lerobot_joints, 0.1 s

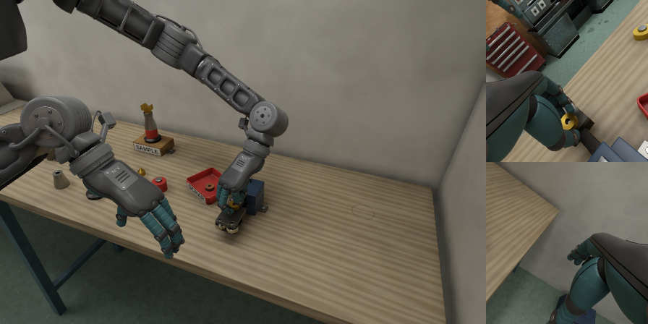R joints 9 5 -39 115 -13 -90 37, 459 -23 200, 0 0 -100, 100 0 0, 96, tips 15 -12 123, 21 106 124, 4 106 125, -13 107 122. L joints 43 38 -60 67 95 -76 -97, 504 222 78, 0 1 -100, 35 94 1, 27, tips 17 -27 124, 24 -67 125, 6 -70 125, -10 -43 56. Torso joints 579. Base. Camera 763 -307 597, -34 76 -56, 92 40 -1
{"right_j1.pos": 9.2, "right_j2.pos": 5.0, "right_j3.pos": -39.1, "right_j4.pos": 114.6, "right_j5.pos": -13.5, "right_j6.pos": -89.6, "right_j7.pos": 37.4, "right_grip.pos": 100, "right_thumb_x.pos": 14.9, "right_thumb_y.pos": -12.0, "right_thumb_z.pos": 123.1, "right_index_x.pos": 21.1, "right_index_y.pos": 105.7, "right_index_z.pos": 124.2, "right_middle_x.pos": 3.9, "right_middle_y.pos": 106.3, "right_middle_z.pos": 125.3, "right_ring_x.pos": -12.6, "right_ring_y.pos": 106.7, "right_ring_z.pos": 121.6, "left_j1.pos": 43.0, "left_j2.pos": 37.7, "left_j3.pos": -59.8, "left_j4.pos": 67.0, "left_j5.pos": 95.3, "left_j6.pos": -75.6, "left_j7.pos": -96.5, "left_grip.pos": 28, "left_thumb_x.pos": 16.8, "left_thumb_y.pos": -26.5, "left_thumb_z.pos": 123.7, "left_index_x.pos": 23.9, "left_index_y.pos": -67.5, "left_index_z.pos": 124.6, "left_middle_x.pos": 6.1, "left_middle_y.pos": -69.5, "left_middle_z.pos": 125.3, "left_ring_x.pos": -9.9, "left_ring_y.pos": -42.8, "left_ring_z.pos": 55.9, "t1.pos": 578.9, "forward.pos": 0.0, "left.pos": 0.0, "turn_left.pos": 0.0}

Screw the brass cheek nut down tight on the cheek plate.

{"right_j1.pos": 9.3, "right_j2.pos": 5.0, "right_j3.pos": -39.1, "right_j4.pos": 114.6, "right_j5.pos": -13.5, "right_j6.pos": -89.6, "right_j7.pos": 37.4, "right_grip.pos": 100, "right_thumb_x.pos": 14.9, "right_thumb_y.pos": -12.0, "right_thumb_z.pos": 123.1, "right_index_x.pos": 21.1, "right_index_y.pos": 105.6, "right_index_z.pos": 124.3, "right_middle_x.pos": 3.9, "right_middle_y.pos": 106.3, "right_middle_z.pos": 125.3, "right_ring_x.pos": -12.6, "right_ring_y.pos": 106.7, "right_ring_z.pos": 121.6, "left_j1.pos": 35.0, "left_j2.pos": 45.5, "left_j3.pos": -55.8, "left_j4.pos": 80.3, "left_j5.pos": 91.7, "left_j6.pos": -56.7, "left_j7.pos": -68.7, "left_grip.pos": 28, "left_thumb_x.pos": 16.8, "left_thumb_y.pos": -26.3, "left_thumb_z.pos": 123.8, "left_index_x.pos": 23.8, "left_index_y.pos": -67.1, "left_index_z.pos": 124.5, "left_middle_x.pos": 6.2, "left_middle_y.pos": -69.3, "left_middle_z.pos": 125.2, "left_ring_x.pos": -9.8, "left_ring_y.pos": -42.6, "left_ring_z.pos": 56.0, "t1.pos": 579.0, "forward.pos": -0.1, "left.pos": 0.1, "turn_left.pos": 0.0}
